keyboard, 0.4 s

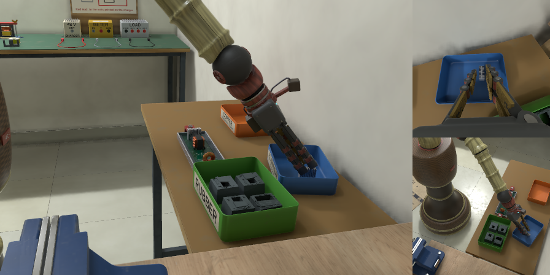R 238 395 805, 64 77 1, 0 1 -100, 24. Camera 451, 2 40 92, 100 -4 0

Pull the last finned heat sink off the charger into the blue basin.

> a43 r55 w24 q3 j1
